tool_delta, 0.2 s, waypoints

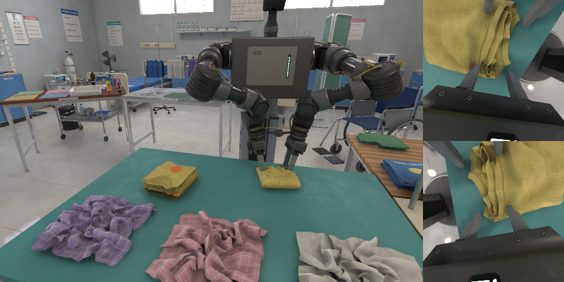R 214 474 901, 20 97 -15, -8 -14 -99, 58. L 325 473 894, -22 97 -12, 4 14 99, 58. Base. Camera 1277, 0 37 93, 100 0 0

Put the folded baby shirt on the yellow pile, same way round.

R501500502 L499499503
